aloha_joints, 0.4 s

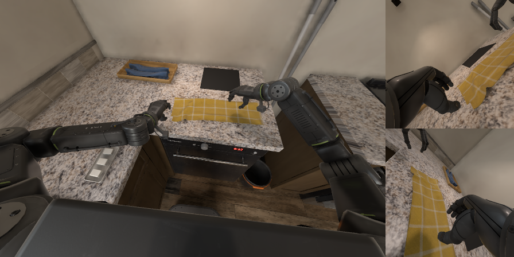R joints 47 41 -40 98 70 -60 -20, 586 -146 1007, 21 13 -97, 57 79 23, 43, tips 13 11 104, 18 67 105, 3 67 105, -11 68 102, -23 70 92. L joints 59 62 -84 135 -4 -64 85, 497 159 1003, 52 -8 -85, -84 13 -53, 34, tips 12 -16 105, 18 -63 106, 3 -63 105, -10 -63 102, -23 -65 92. Torso joints 763. Base. Head 6 54. Camera 126 7 1423, 58 6 -81, 10 -100 0
[1.029, 1.087, -1.462, 2.363, -0.072, -1.125, 1.486, 0.43, 0.012, -0.016, 0.105, 0.018, -0.063, 0.106, 0.003, -0.063, 0.105, -0.010, -0.063, 0.102, -0.023, -0.065, 0.092, 0.816, 0.723, -0.693, 1.704, 1.225, -1.046, -0.342, 0.54, 0.013, 0.011, 0.104, 0.018, 0.067, 0.105, 0.003, 0.067, 0.105, -0.011, 0.068, 0.102, -0.023, 0.070, 0.092, 0.763, 0.000, 0.000, 0.000, 0.100, 0.948]

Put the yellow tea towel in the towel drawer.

[1.029, 1.088, -1.462, 2.364, -0.073, -1.124, 1.486, 0.43, 0.012, -0.017, 0.105, 0.018, -0.063, 0.106, 0.003, -0.063, 0.105, -0.010, -0.062, 0.102, -0.023, -0.065, 0.092, 1.002, 0.496, -0.807, 1.334, 1.375, -1.225, -0.712, 0.56, 0.013, 0.010, 0.104, 0.018, 0.068, 0.105, 0.004, 0.068, 0.105, -0.011, 0.068, 0.102, -0.023, 0.071, 0.092, 0.763, 0.000, 0.000, 0.000, 0.100, 0.948]
